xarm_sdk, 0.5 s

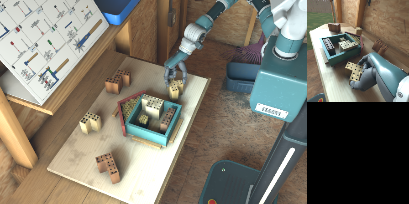R 422 -24 88, -27 36 -89, 80 60 0, 35, tips 15 12 124, 15 80 125, 6 44 73, -10 40 64, -21 40 58. Base. Camera 116 899 1077, 27 -60 -75, -92 -40 -1
arm.set_servo_cartesian([422.2, -24.5, 88.1, 179.9, -26.7, 126.8])
arm.set_gripper_position(310)
arm.move_thumb(14.8, 11.9, 124.3)
arm.move_index(15.1, 80.2, 125.1)
arm.move_middle(6.5, 43.6, 72.6)
arm.move_ring(-10.1, 40.5, 64.1)
arm.move_little(-21.1, 39.5, 57.8)
base.move(0.0, 0.0, 0.0)

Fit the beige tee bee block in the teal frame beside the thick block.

arm.set_servo_cartesian([421.9, -24.0, 103.9, 179.9, -26.7, 126.8])
arm.set_gripper_position(177)
arm.move_thumb(17.8, 45.0, 117.3)
arm.move_index(19.0, 46.9, 117.1)
arm.move_middle(6.5, 43.6, 66.9)
arm.move_ring(-10.0, 40.4, 59.9)
arm.move_little(-20.9, 39.5, 54.0)
base.move(0.0, -0.1, 0.0)
